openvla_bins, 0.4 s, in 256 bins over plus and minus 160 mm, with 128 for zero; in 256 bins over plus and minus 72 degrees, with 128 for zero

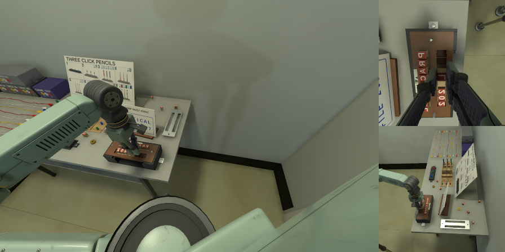R -218 88 532, 2 68 73, -19 72 -67, 15. Base. Camera 1345, 0 -66 -75

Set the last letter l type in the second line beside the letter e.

127 140 140 125 130 126 0 128 128 128
